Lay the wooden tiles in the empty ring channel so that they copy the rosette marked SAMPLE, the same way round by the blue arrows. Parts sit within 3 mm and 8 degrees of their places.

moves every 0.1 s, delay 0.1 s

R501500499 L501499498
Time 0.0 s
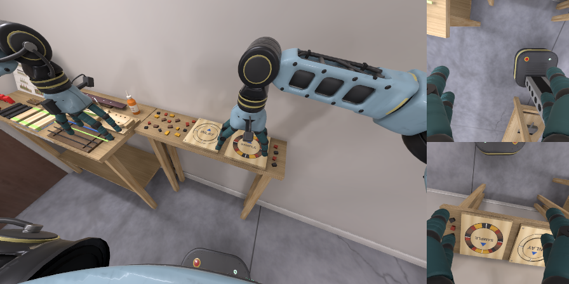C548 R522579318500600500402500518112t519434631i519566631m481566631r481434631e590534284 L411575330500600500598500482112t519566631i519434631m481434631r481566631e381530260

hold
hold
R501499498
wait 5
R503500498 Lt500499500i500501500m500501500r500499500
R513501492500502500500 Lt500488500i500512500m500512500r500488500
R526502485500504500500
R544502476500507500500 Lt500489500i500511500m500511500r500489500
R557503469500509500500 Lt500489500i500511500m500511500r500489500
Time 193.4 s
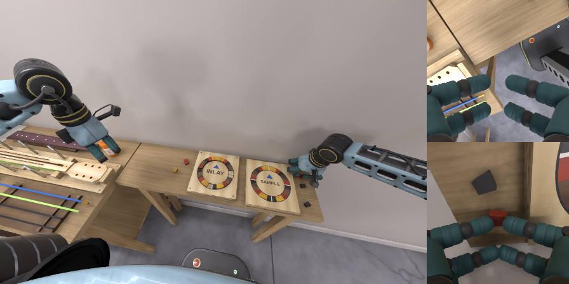C548 R591632326507598520405500532008t519488609i519513609m481507608r481494608e623555252 L422586316499600500577500437013t519515609i519485609m481485609r481515609e376552259

R447480502500494500500
R433488504500493500500
R425494504500492500500
R421498504500491501500e467500546
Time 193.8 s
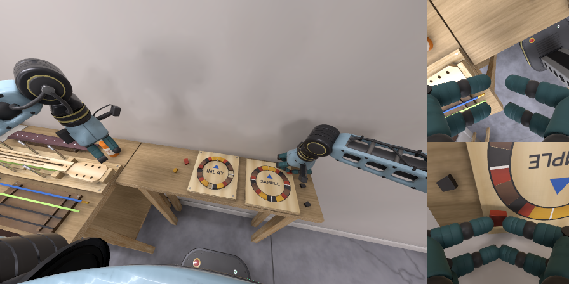C548 R572626327506598520403500525008t519488609i519513609m481507608r481494608e617554263 L422586316499600500577500437013t519515609i519485609m481485609r481515609e376552259

R420499503500490501500i500496497r500503498e460500547
R420500503500490501500t500502499i500496498r500502499
R422501502500491501500t500503498m500497498r500503498
R426502502500491501500i500495497m500496498
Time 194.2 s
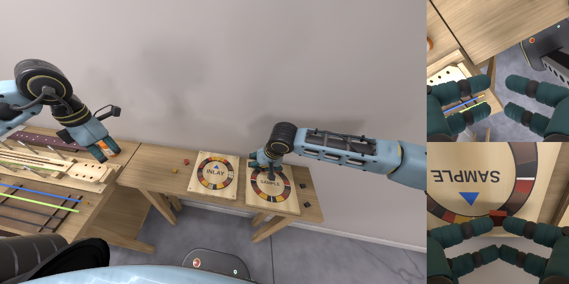C548 R544626329503598520401501514008t519488609i519512609m481507608r481494608e602555278 L422587315499600500577500437013t519515609i519485609m481485609r481515609e376552258

R436504502501492501500m500496497r500504497
R450508502501494501500t500504498i500494496m500495497r500505497
R467509501501496501500t500504497i500493495r500505496e473506513
R484506500e485500507
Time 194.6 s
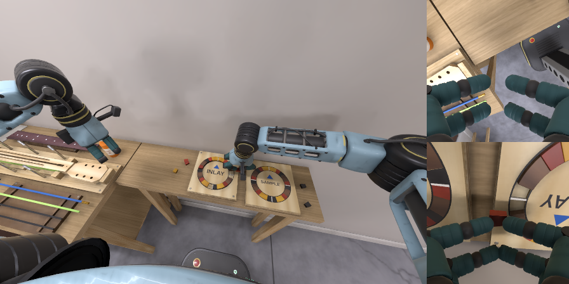C548 R522628330501598520400500505008t519488609i519513609m481507608r481495608e589558287 L423587315500600500577500437013t519515609i519485609m481485609r481515609e376552258

Re495500502
Rt500504498i500494496m500496497r500504497
Rt500502499i500496498m500498499r500502499
hold
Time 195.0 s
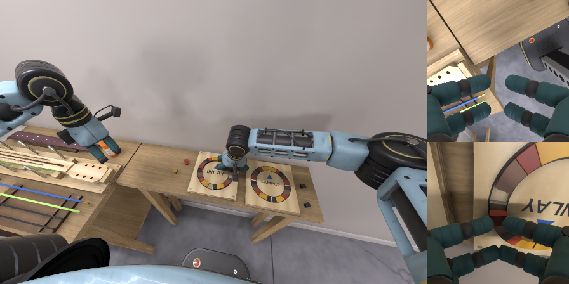C548 R520630330501598521400500504008t519488609i519513609m481507608r481495608e587558287 L423587315500600500577500437013t519515609i519485609m481485609r481515609e376552258

hold
R501501498
R502502497500501500500
R502504497
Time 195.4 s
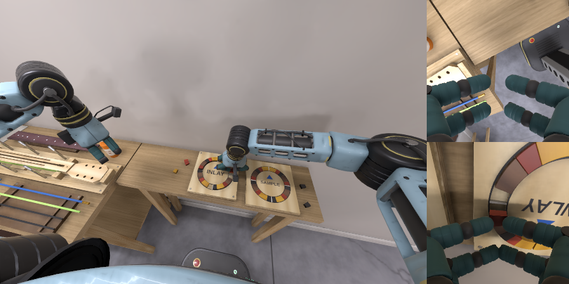C548 R520630330501598521400500504008t519488609i519513609m481507609r481495609e588559287 L423587315500600500577500437013t519515609i519485609m481485609r481515609e376552258

R502504498
R501505499
R500505499
R499503499
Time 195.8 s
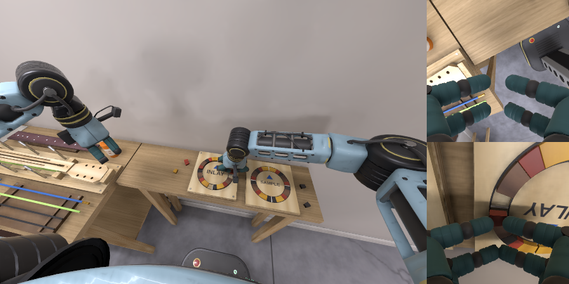C548 R520632330501598521400500505008t519488609i519513609m481507609r481495609e587560287 L423587315500600500577500437013t519515609i519485609m481485609r481515609e376552258

R499502499
R501501499
R503501499
R502501499
